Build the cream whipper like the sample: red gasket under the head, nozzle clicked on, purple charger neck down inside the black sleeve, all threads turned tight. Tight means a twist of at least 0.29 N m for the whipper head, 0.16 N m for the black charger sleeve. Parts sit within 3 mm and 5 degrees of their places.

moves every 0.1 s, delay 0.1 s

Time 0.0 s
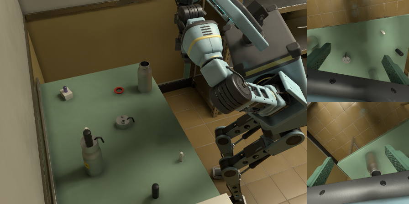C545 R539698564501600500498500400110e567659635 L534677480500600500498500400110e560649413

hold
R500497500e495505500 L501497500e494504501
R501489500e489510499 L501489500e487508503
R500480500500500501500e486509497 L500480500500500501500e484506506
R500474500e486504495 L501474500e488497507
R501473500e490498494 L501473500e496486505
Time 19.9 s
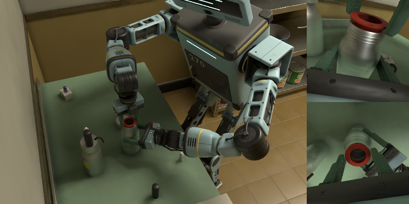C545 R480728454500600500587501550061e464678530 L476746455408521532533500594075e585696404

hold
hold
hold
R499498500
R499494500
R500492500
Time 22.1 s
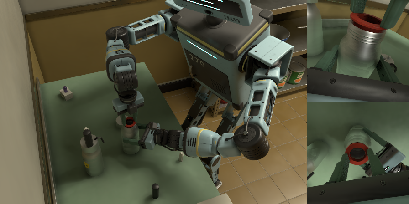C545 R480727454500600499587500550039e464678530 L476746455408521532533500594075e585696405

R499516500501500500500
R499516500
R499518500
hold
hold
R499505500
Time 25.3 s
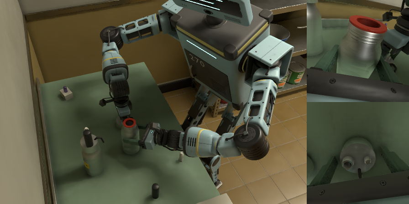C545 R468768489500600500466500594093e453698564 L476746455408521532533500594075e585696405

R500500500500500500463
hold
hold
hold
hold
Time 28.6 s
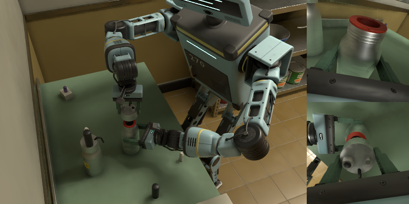C545 R480718457500600500400500500066e463672533 L476746455408521532533500594075e585696404

R500516492
R500513495
R499511498
R499509500
R500508500
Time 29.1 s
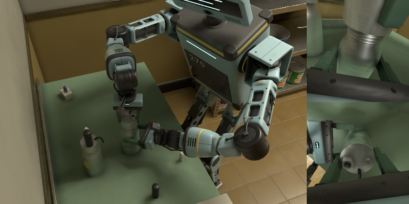C545 R480726454500600500400500500066e464676530 L476746455408521532533500594075e585696404

R500505500
hold
hold
R500503499500503500500
R500503499500509500500
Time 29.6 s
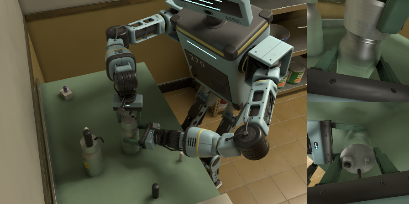C545 R480727454500600500400500501066e464677530 L476746455408521532533501594075e585696404

R500503499500526500500e501499499
R500503499500544500500
R500503499500553500500
R500503500500555500500e500501499
R500503499500555500500
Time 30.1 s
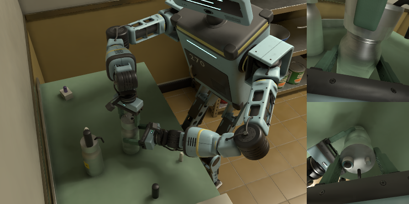C545 R480727454500600500422500562066e464677530 L476746455408521532533501594075e585696405

R500504499500555500500
R500504500499554500500e499501501
R500504500499555500500e499499501
R500504500499555500500e499501501
R500504499499554499500e499502501
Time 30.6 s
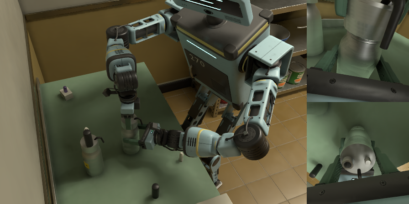C545 R480727454500600501511499599066e464677530 L476746455408521532533501594075e585696405

R500504499499554500500e499502501
R500504499499554500500e499502501
R500504500499555500500e499502501
R500504500499555500500e499502501
R500504499500555501500e500502500
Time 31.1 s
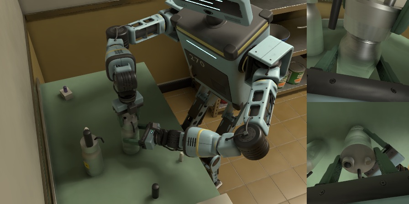C545 R480727454501600500590499544066e464677530 L476746455408521532533501594075e585696404

R501504499500554501500e500502500
R500504499500555501500e500501501
R500504499500554500500e500501501
R500504500500554500500e500502500
R500504500500555500500e500502500
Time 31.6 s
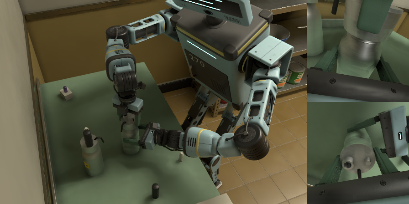C545 R480727454500600500585500448066e464677530 L476746455408521532533501594075e585696404

R500504499500555500500e500502501
R500504499500555500500e501502499
R500504499500554500500e500502501
R500504499499554500500e500502500
R500504499499555500500e500502500
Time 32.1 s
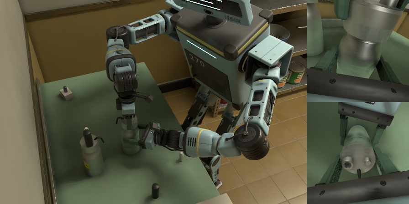C545 R479727454500600500501500400066e464677530 L476746455408521532533501594075e585696405

R500504499499555500500e500502500
R500504499499555500500e499502501
R500504499499551500500e499502501
R500504499499532500500
R500504499499512500500
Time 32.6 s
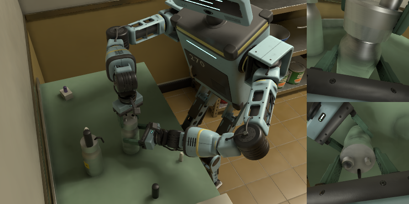C545 R480728454500600501419500441066e464677530 L476746455408521532533501594075e585696404

hold
hold
R500500499500500500500
hold
hold
hold
R500500500
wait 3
R500500500500500500510
R500500500500500500508
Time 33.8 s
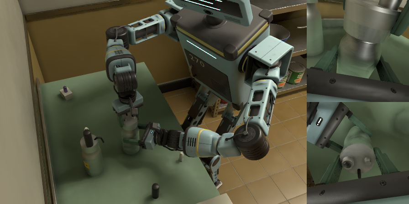C545 R480728454500600500417500445070e464678530 L476746455408521532533501594075e585696404

R500500499500500500515
R499493499500495500500
R499482499500487501500
R500478499500475501500
R500482500500462500500
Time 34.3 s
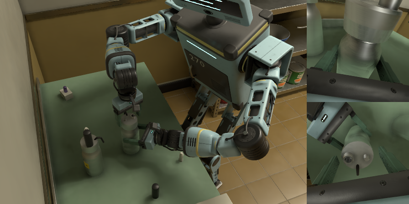C545 R480722454499600500425500434085e464676530 L476746455408521532533501594075e585696404

R500490500501451500500
R499496500501444500500e500496501
R500500499500442500500e500497500
R500500499500441500500
R500500500501441500500
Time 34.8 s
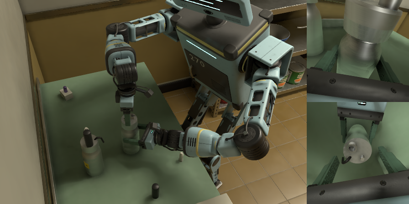C545 R480718454500600499511499401085e465673530 L476746455408521532533501594075e585696404

R500501500501441500500
R500501500500441500500e499499501
R500501500500441500500
R499500500501442500500
R499500499501441500500
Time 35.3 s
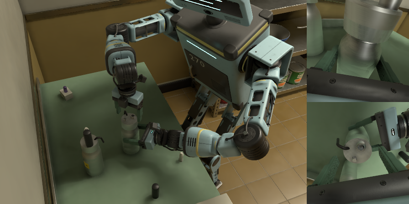C545 R480719454500600499594500465085e464674530 L476746455408521532533501594075e585696404

R500501499500441500500e500499500
R500501500500441500500
R500503500500444500500
R500508500500448500500
R500513500500457501500e499505501
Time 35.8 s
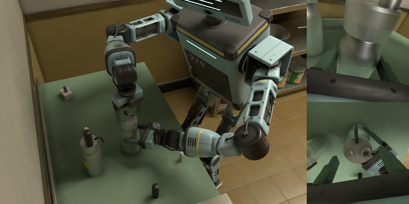C545 R480719454501600500576500565085e464674530 L476746455408521532533501594075e585696404

R500518500500469501489e499506501
R499518500500481500500
R499515499500490500500
R499509500500496500500
hold
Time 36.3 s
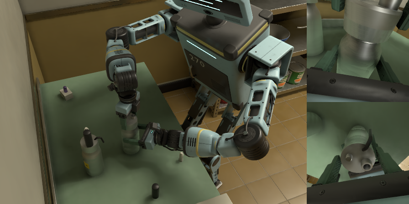C545 R480728454500600500542500591074e464678530 L476746455408521532533501594075e585696404

R500500500500500500500
R500500499
R500500499500500500482
R499500500500502500500
R499500500500505500500
R499500500500519500500
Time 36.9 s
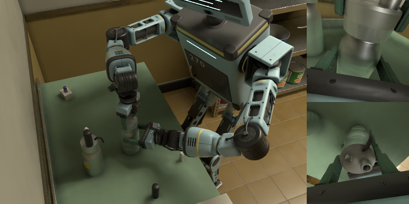C545 R480728454500600500542500591066e464679530 L476746455408521532533501594075e585696404

R499501500500538500500
R500501500500550500500e500499500
R500501500500554500500
R500501500500554500500
R500501500499555500500e499501502
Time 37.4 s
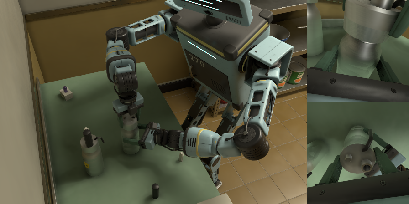C545 R480728454500600500590500544066e464679530 L476746455408521532533501594075e585696404

R500501500499555500500
R500501500500555500500
R501501500500554500500e500500501
R501501500500554500500
R501501500500554500500
